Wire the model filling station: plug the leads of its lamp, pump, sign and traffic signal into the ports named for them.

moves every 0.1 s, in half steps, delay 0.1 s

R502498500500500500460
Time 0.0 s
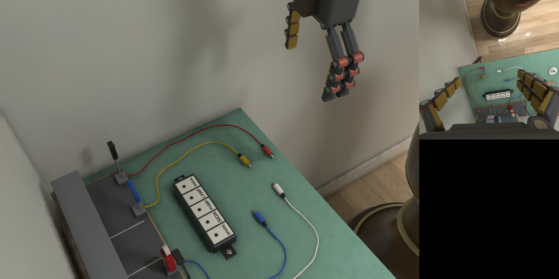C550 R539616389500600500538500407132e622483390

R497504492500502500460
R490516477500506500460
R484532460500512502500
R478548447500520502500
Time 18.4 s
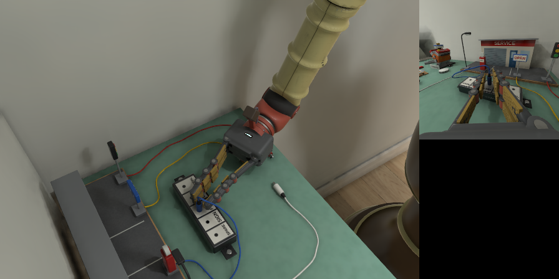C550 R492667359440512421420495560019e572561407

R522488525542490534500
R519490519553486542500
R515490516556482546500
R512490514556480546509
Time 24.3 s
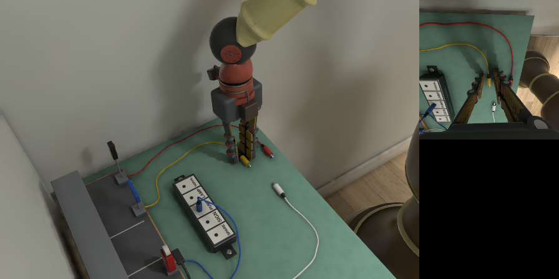C550 R510675391506599491583500556024e585537394

hold
hold
R502498498
hold
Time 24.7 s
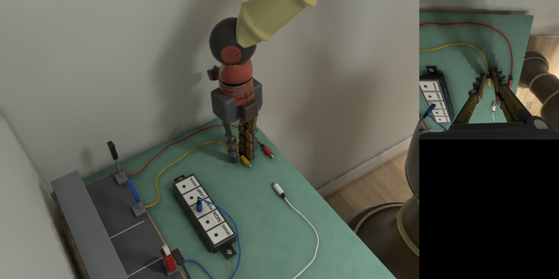C550 R510675391507599492583499556016e585537393

hold
hold
hold
hold
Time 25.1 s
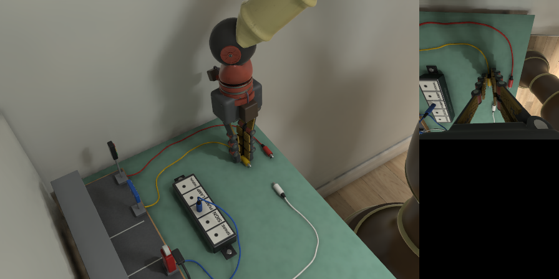C550 R510675391507599491583500556011e585537394

R501480496505498505500
R503464491512494512500
R503458483519490517500
R505464477523486521500
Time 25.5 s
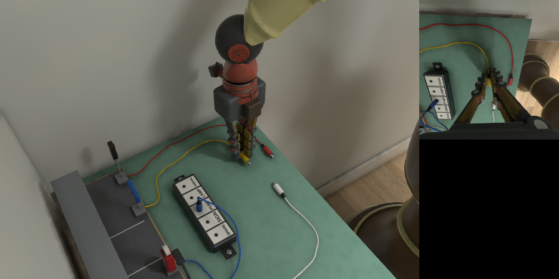C550 R510671390501600497581501559011e588534392

R502472473526486524500
R502478471528486524500
R503480469528486524500
R501482467526486526500
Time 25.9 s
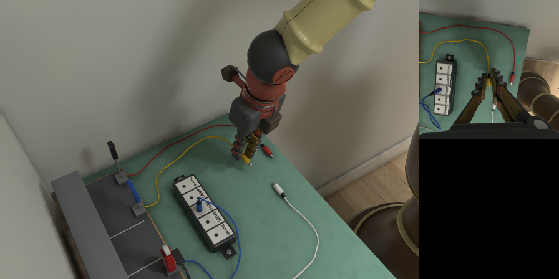C550 R510666384483597515574502567011e598528384

R503484465526488526500e535506464
R502486461526488526500e527506463
R502488459524488527500e521510464
R501492457523486529500
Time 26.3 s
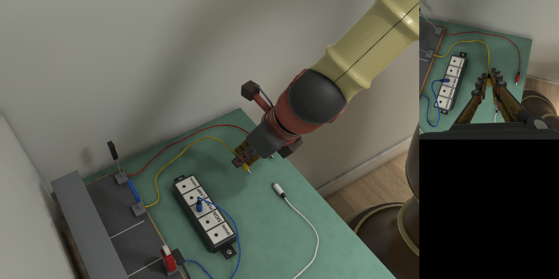C550 R510663376463588531567502574011e607528377

R501490455523486531500
R501490455521484531500
R501492453519482529500
R501494455515482530500
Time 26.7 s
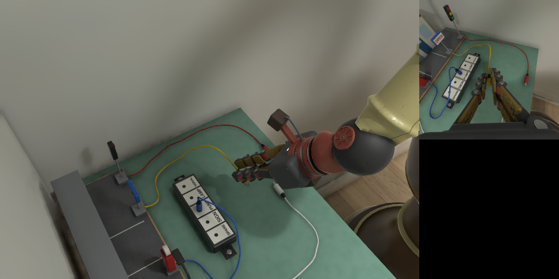C550 R511661366442572539558503582011e614534371

R499496458513480530500
R500496462511476531500
R499496468511474529500
R500496474511474529500
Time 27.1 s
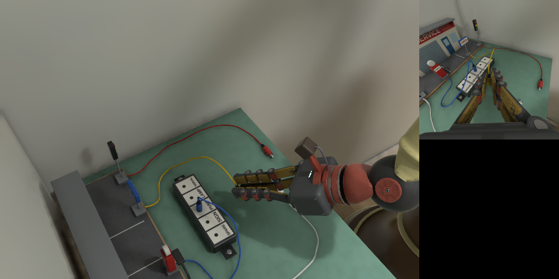C550 R510661357422553534543506590011e615537365

R499496478509474529500
R499498480508472527500
R500498484510472527500
R498498486510472527500
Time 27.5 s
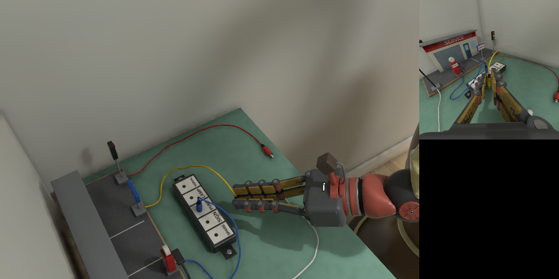C550 R510660351408534520524506597011e612542362

R498498488510472527500
R495498491510474525500
R483502495509478521500
R469504497506486515500
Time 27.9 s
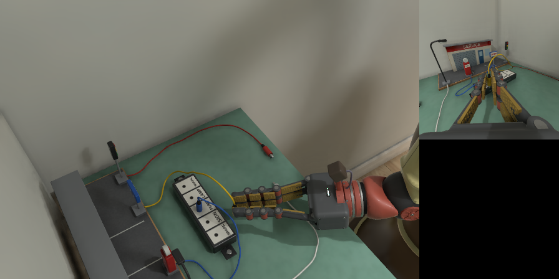C550 R509661347401516503504501600011e606549361

R458504501503492508500
R454500501
R462498504
R474498504
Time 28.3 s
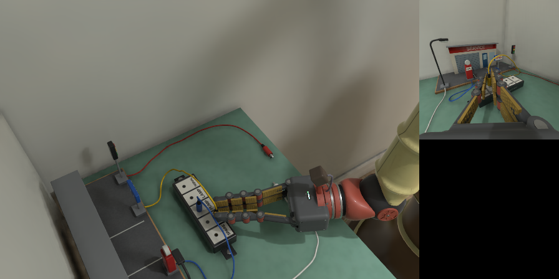C550 R500662346401511498498499600011e600556363

R488496504
Re436484467
Re438484467
Re438486467
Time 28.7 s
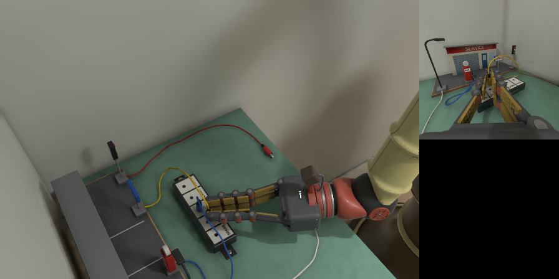C550 R497662347401511498498499600011e598556363

Re436486467
Re436486467
R499498504
Re437488469
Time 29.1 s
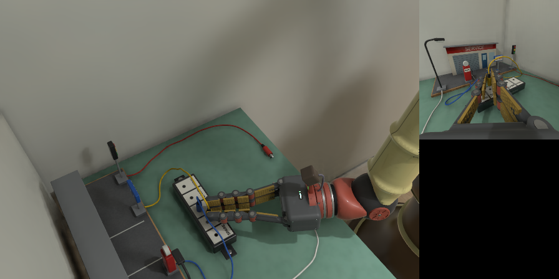C550 R497662347401511498498499600011e598556363

hold
Re438486469
Re437486469
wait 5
R498500502
R498502502e485508492
R499502504
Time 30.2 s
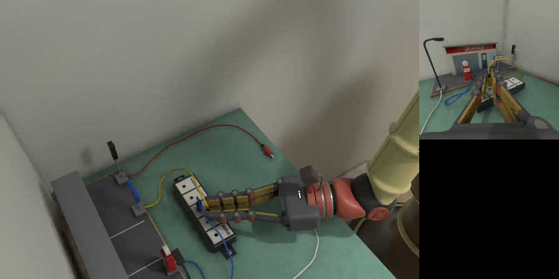C550 R497663347401511499498499600011e597557363

R499502504
R501506504
R502508502
R502510502
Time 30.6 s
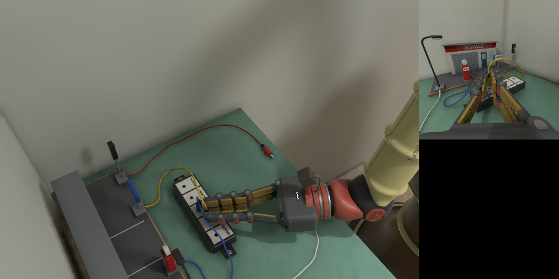C550 R496664347401511499498499600011e596558363

R500514502
R500520502
R502524502
R503522504
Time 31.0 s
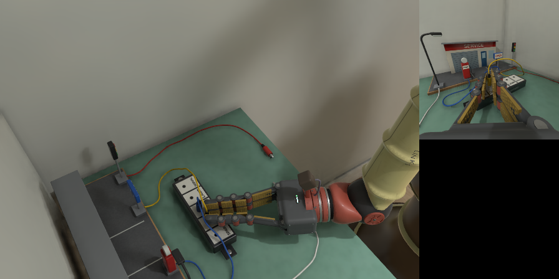C550 R496666347400509499499499600011e595562362

Re456498481
Re456494481
hold
R503512504501500496500
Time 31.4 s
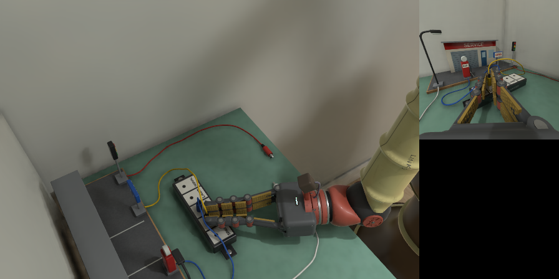C550 R496667347400509499499499600011e593562361

R503504504
R503494504
hold
hold
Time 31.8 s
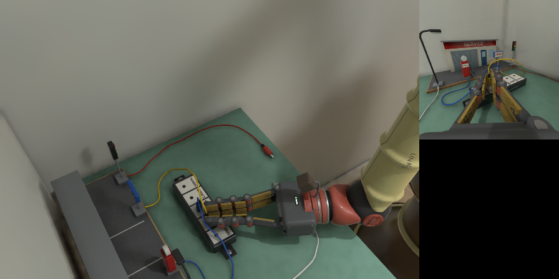C550 R496667347401511499498498600011e594560362

R503494504500500500510
R503494504500500500508
hold
hold
hold
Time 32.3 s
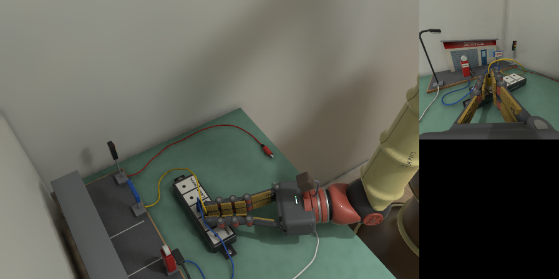C550 R496667347401511499498498600013e594560362

R502496502
R504496501
R516494501497504496500
R531492503495508493500
